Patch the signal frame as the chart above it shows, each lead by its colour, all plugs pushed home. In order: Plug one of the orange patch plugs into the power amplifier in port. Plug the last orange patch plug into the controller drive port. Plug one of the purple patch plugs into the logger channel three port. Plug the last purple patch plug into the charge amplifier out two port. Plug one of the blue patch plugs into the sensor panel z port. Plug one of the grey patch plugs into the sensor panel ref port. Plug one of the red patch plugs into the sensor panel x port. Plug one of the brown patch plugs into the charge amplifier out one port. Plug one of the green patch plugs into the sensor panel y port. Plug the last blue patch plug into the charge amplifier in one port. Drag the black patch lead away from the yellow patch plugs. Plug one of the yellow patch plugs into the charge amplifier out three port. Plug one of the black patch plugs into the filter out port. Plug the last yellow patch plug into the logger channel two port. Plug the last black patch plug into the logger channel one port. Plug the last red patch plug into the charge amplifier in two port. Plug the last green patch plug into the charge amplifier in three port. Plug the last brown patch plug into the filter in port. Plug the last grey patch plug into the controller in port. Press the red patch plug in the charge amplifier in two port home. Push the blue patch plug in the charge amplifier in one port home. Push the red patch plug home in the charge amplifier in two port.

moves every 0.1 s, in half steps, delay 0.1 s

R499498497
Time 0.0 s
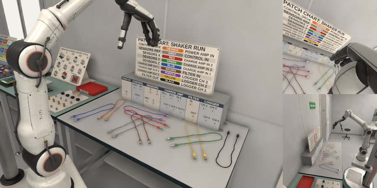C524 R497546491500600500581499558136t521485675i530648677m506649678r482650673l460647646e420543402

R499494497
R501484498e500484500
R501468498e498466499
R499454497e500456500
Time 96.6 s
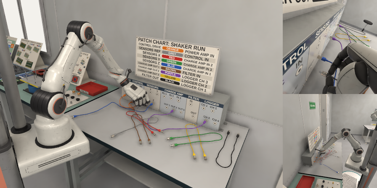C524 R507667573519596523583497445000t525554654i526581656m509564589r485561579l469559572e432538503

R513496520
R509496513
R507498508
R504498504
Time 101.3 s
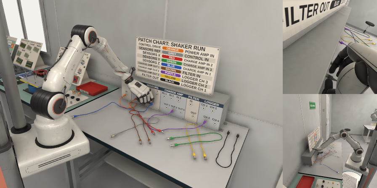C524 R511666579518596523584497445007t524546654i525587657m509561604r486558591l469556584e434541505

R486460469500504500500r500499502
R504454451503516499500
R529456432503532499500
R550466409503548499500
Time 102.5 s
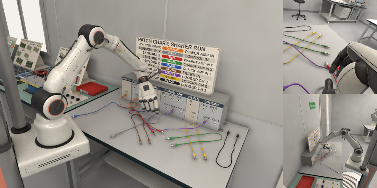C524 R530659525531595496494498400007t524546654i525587657m509561605r486557594l469556584e452545497

R503544435497548505500
R499524462500528504500
hold
hold
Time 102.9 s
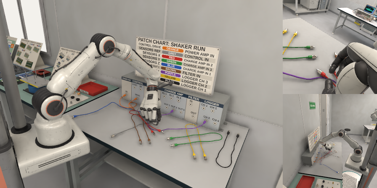C524 R531667514525596488466497406007t524546654i525587657m509561605r486557594l469556584e458550497

hold
R514510480498496499500
R528520462500492500500
R531524455500492500500
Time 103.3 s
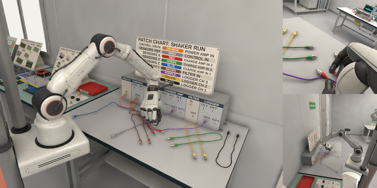C524 R533669511525596487467496406007t524546654i525587657m509561605r486557594l469556584e460551496

R527520460501492498500
R519524471501494498500
R511524483500496500500
R504522493
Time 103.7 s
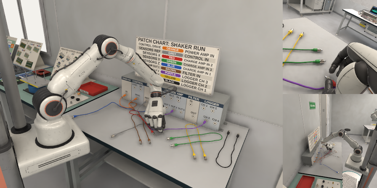C524 R538674504525596489472496404007t524546654i525587657m509561605r486557594l469556584e463552494

R501518498
R498512499
R498506499
hold
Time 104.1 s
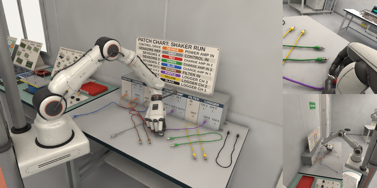C524 R539678504525596489473496404006t524547654i525587657m509561605r486557594l469556584e464554494

hold
hold
Rt500499502
hold
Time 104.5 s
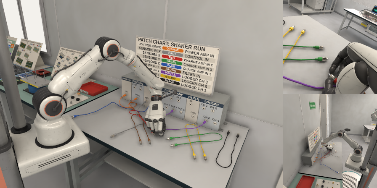C524 R539678504526596489473497404006t524547654i525587657m509561605r486557594l469556584e464553494

hold
hold
R493500501t500498502
R486498506
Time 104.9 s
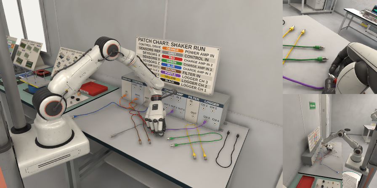C524 R538678504526596489473497404006t525547655i525587657m509561605r486557594l469556584e463553494

R480498508
R479498510t498498501
R479500510
R482500509t498499500
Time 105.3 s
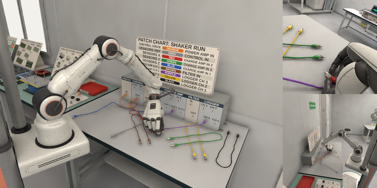C524 R535677507526596489473496404007t526546656i525587657m509561605r486557594l469556584e461552495

R487500505
Rt497500499
hold
Rt496500499
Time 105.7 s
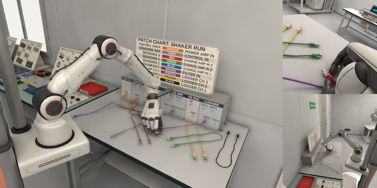C524 R533677507525596489472496404008t525545655i525587657m509561605r486557594l469556584e461552496

Rt497502500i500498500
Rt499503499i501497499r500500499
R498502499t499502500r500501500
Rt499505500i501494500r500501500
R497502496r500500501
Ri500495500
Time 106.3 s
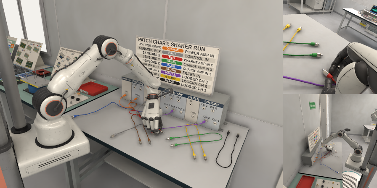C524 R533677508525596489473496404002t526548655i526583657m509562605r486558594l469556584e461552496

Rt498503498i500496498r500500499
Rt499504498i501496498m500500498r500500497l501500498
Ri501496498m500500497r500500496l501500497
R499498497m500500497
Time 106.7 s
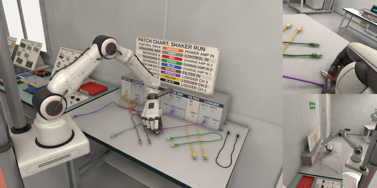C524 R533678508525596489473496404000t526550654i526580656m509562604r486557592l470556583e461552496

R499492497m500500498r500501498
R499486497i500497499m500500498l500500499
R499478502501498498500t499504499i500497499r500501499
R499462524501486489500t500505498i501496498m500500498r500500498l500501499
